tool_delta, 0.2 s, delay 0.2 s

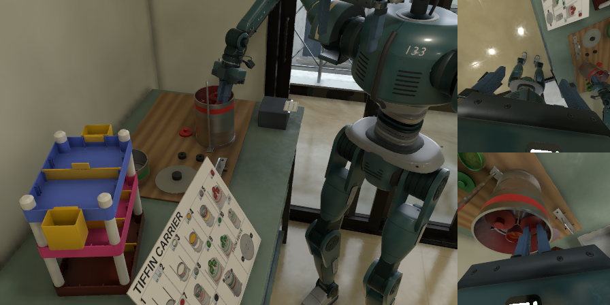R -28 731 1290, -24 94 -25, 74 2 -67, 14. L 235 329 835, 0 100 0, -66 0 75, 110. Base. Camera 916, 0 60 80, 100 1 0

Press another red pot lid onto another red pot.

R500500500500500500514 L500500500 B500500500
